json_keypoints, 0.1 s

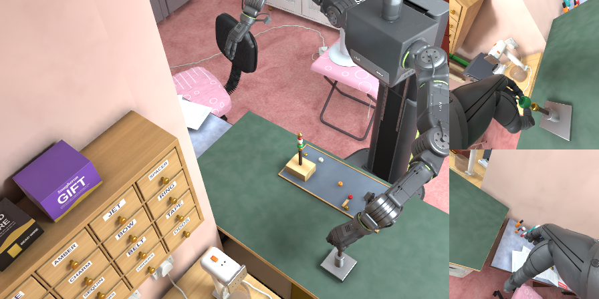R 456 -349 316, 0 0 -100, 100 0 0, 81, tips 13 -10 103, 18 89 104, 3 90 105, -11 90 102, -24 88 86. L 651 446 166, 0 0 -100, -89 45 0, 9, tips 14 -24 91, 15 -53 91, 5 -37 55, -9 -36 49, -18 -34 44. Base. Camera 1162 920 1433, -26 -60 -76, -83 53 -14
{"right": {"points": [456.4, -349.5, 436.2, 405.9, -349.5, 316.3, 506.5, -349.4, 316.1], "thumb": [12.5, -10.4, 103.3], "index": [17.7, 89.0, 104.3], "middle": [3.3, 89.6, 105.3], "ring": [-10.5, 89.9, 102.2], "little": [-23.7, 87.8, 85.8]}, "left": {"points": [651.0, 446.3, 285.5, 638.3, 452.5, 165.5, 663.7, 439.6, 165.5], "thumb": [14.3, -23.7, 90.6], "index": [15.1, -52.7, 91.5], "middle": [5.5, -36.9, 54.5], "ring": [-8.6, -35.7, 48.5], "little": [-18.3, -34.3, 43.9]}, "base": [0.0, 0.0, 0.000]}

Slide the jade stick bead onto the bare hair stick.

{"right": {"points": [456.4, -349.8, 436.1, 405.8, -349.6, 316.3, 506.4, -349.6, 316.0]}, "left": {"points": [651.2, 446.2, 272.7, 642.4, 450.8, 152.7, 660.3, 441.7, 152.7], "thumb": [14.2, -26.0, 89.4], "index": [15.8, -48.1, 89.6], "middle": [5.4, -36.9, 54.9], "ring": [-9.0, -35.1, 49.0], "little": [-17.9, -34.4, 44.3]}, "base": [-0.1, 0.0, 0.000]}
